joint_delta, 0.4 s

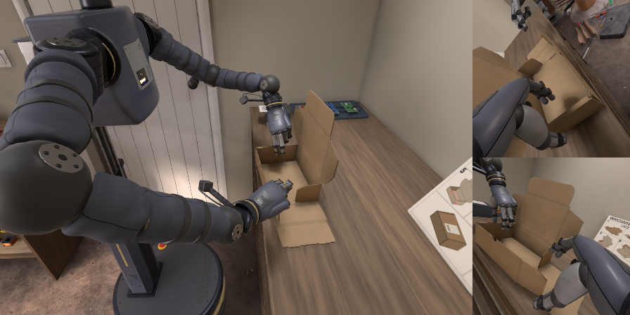R joints 75 71 -125 105 58 25 28, 461 -224 960, 21 57 -79, 75 43 50, 83, tips 15 -3 125, 24 96 126, 6 95 125, -10 40 66, -21 39 60. L joints 43 34 -56 94 71 -64 -45, 517 84 939, 13 4 -99, -8 100 3, 63, tips 14 -7 125, 23 -84 125, 5 -86 126, -10 -42 65, -21 -39 58. Torso joints 821. Base. Camera 398 -736 1439, -3 83 -55, 100 0 -5

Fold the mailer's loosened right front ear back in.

R500500500500500500499501t500499499i500500500m500500500r500500500l500500500 L548419501428543454521515t501507499i501490500m501493500r500502501l500500501
